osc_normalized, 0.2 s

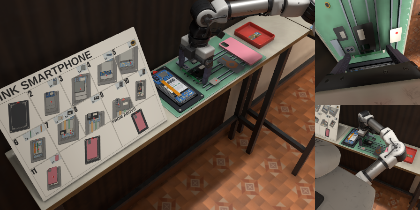R 723 178 22, 0 7 -100, -100 -10 -1, 106. Base. Camera 95 782 783, 55 -40 -74, -58 -81 1

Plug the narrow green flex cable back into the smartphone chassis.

[-0.003, 0.003, -0.017, 0.000, 0.000, 0.000, -0.92, 0.000, 0.000, 0.000]
